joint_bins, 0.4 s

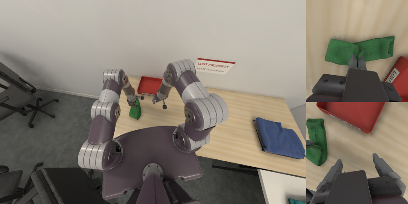R joints -8 13 65 87 40 -2 -47, 420 -143 914, 27 2 -96, 24 -97 5, 94. L joints -15 75 -5 96 0 14 86, 458 79 814, -1 0 -100, 94 -34 -1, 7. Torso joints 808. Base. Camera 7 -12 1665, 47 -9 -88, -18 -98 0

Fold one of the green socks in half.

128 128 128 128 128 128 128 255 127 140 127 113 127 131 132 17 128 128 128 128
